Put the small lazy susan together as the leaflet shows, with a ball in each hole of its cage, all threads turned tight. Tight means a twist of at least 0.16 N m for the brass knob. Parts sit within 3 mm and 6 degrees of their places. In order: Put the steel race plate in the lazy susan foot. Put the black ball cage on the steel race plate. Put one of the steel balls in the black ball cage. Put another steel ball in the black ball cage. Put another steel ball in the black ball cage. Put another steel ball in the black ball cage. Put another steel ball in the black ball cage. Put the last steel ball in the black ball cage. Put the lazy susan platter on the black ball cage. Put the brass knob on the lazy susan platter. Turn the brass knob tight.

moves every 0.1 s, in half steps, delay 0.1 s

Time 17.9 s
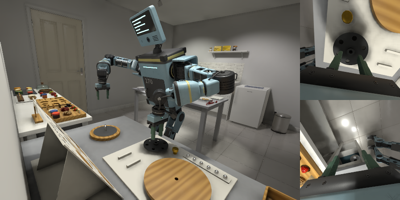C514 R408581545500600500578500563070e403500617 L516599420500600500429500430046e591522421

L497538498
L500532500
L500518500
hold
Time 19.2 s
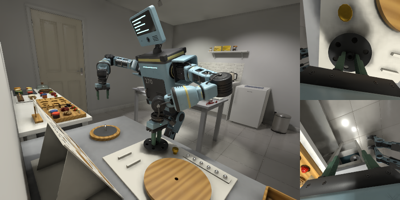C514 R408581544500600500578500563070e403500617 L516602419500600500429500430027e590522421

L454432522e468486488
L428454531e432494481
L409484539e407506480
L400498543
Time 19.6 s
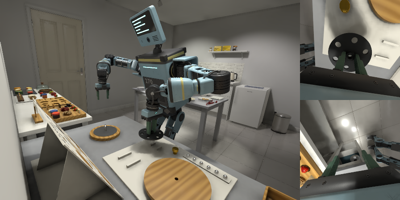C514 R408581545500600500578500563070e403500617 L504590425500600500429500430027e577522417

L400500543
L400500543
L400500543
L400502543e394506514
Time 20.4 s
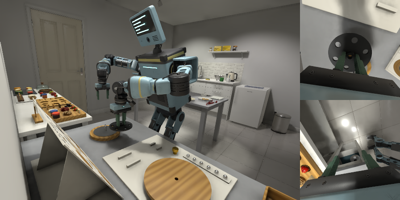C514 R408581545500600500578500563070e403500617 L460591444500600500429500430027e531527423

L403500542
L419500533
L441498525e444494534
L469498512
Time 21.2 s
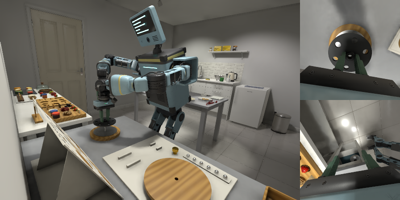C514 R408581545500600500578500563070e403500617 L439590453500600500429500430027e513527433

hold
L503510499
L505520499
L504524498
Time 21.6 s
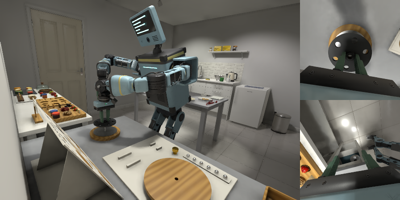C514 R408581545500600500578500563070e403500617 L439593453500600500429500430027e514528433

L501524498
L500526500
L502526501498502499500
L500516500
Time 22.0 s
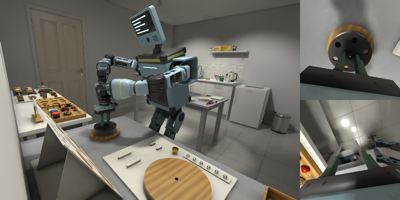C514 R408581545500600500578500563070e403500617 L439598453500600500428500430027e514531434

hold
hold
hold
L502510501
L503522499
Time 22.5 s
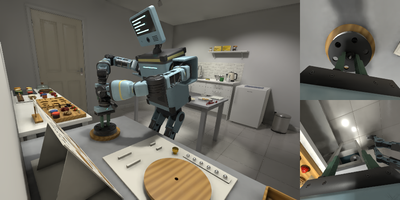C514 R408581545500600500578500563070e403500617 L439599453500600500428500430027e513532434

L503528499
L503526499
L503518499
L503508499500500500519
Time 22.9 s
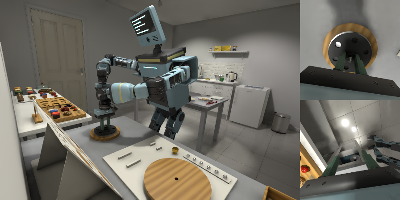C514 R408581545500600500578500563070e403500617 L439604453500600500428500430027e513534435

hold
hold
hold
L499496502
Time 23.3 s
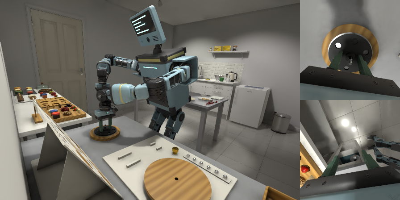C514 R408581545500600500578500563070e403500617 L439605453500600500428500430046e514535435

L499476502
L501454498500500500488
L522446487
L548452478e543468463
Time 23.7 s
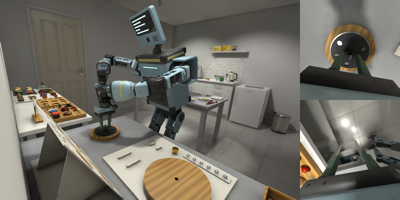C514 R408581545500600500578500563070e403500617 L441597452500600500428499430034e516531432

L572472469e567476454
L588494462e583490454
L595506459501500498500e591498457
L594504456e594494463
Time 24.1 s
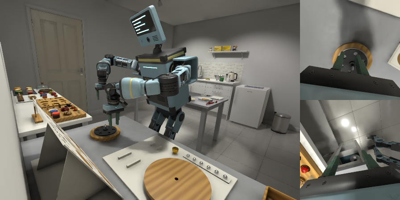C514 R408581545500600500578500563070e403500617 L459594444500600499428499430034e533528422

L596504457
L595502459
L595506459
L593506458
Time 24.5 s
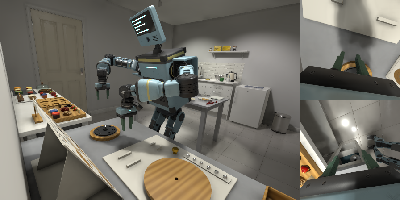C514 R408581545500600500578500563070e403500617 L480595434500600500428500430034e554526417

L593504458
L595504459
L595504459
L593504458
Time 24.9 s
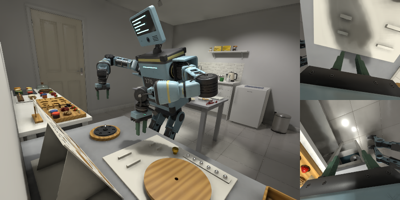C514 R408581545500600500578500563070e403500617 L500596425500600500428500430034e576524417

L593504458
L594504456
L593504458
L593504458
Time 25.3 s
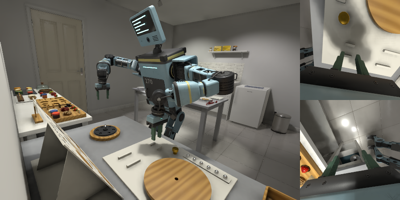C514 R408581545500600500578500563070e403500617 L521597415500600500428500430034e595520423

L596504457
L594504456
L593506458
L590504458
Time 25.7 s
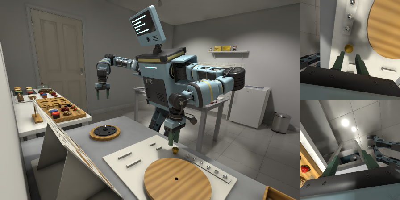C514 R408581545500600500578500563070e403500617 L541598406500600500428500430034e610515430

L574504465
L554502476
L529502487
hold
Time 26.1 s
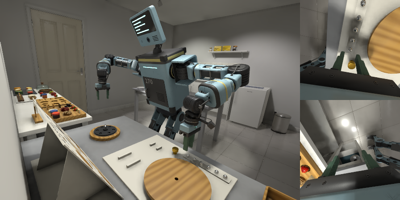C514 R408581545500600500578500563070e403500617 L554598400500600500428500430034e616512435

hold
hold
L504520498
L508540495
L508548495
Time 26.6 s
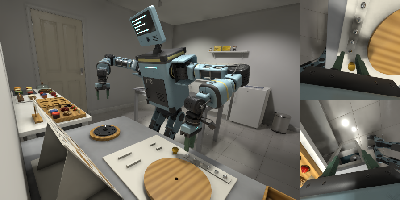C514 R408581545500600500578500563070e403500617 L555602400500600500428500430034e615513434

L502542497
L500526500
hold
hold
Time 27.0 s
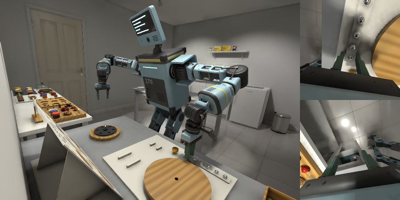C514 R408581545500600500578500563070e403500617 L555609399500600500428500430034e613515433

L500498500500500500477
hold
hold
hold
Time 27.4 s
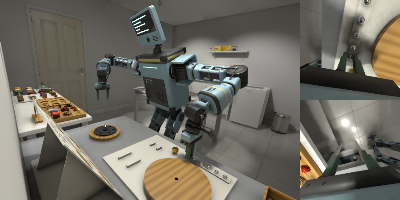C514 R408581545500600500578500563070e403500617 L555609399500600500428500430015e613515433

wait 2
L502498501500500500495
L500478500
L497454501e514494511
L480434509e514496511
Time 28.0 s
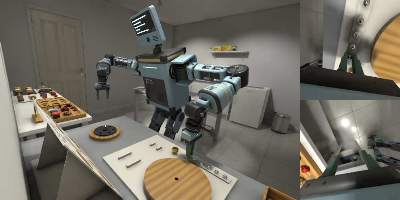C514 R408581544500600500578500563070e403500617 L555604399500600500428500430015e615514434

L460428520
L435450531
L414484542
L404500547e441518458
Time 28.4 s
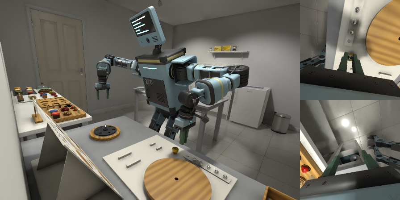C514 R408581545500600500578500563070e403501618 L542593406500600500428500430015e611515431

L404502547e434516458
L407500547e426516460
L408504548e422520463
L406498548e417518467
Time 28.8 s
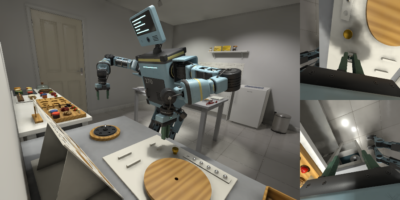C514 R408581545500600500578500563070e403500617 L521593416501600500428500430015e596519423

L404500547
L405500546502502501500
L406500548
L407500547
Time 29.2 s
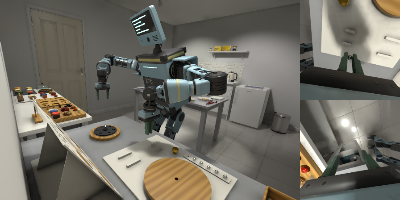C514 R408581545500600500578500563070e403499617 L500593427500600500428500431015e576523417

L406500548e397512492
L405500546e396508498
L405500546e398510507
L404498547e398512514
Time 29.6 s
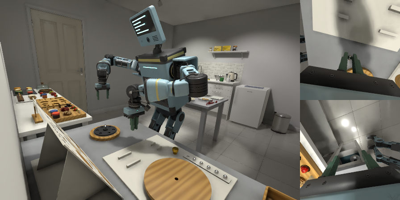C514 R408581545500600500578500563070e403500617 L480593437500600500428500431015e553526417

L406500548e400510519
L407500547
L405498546
L405498546
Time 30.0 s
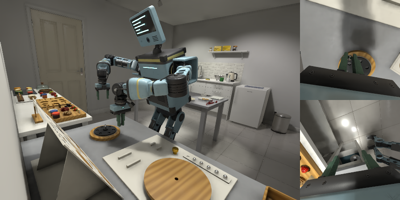C514 R408581545500600500578500563070e403500617 L459593448500600501428501431015e532528423

L407502547
L407502547
L411500544e416498559
L425498536
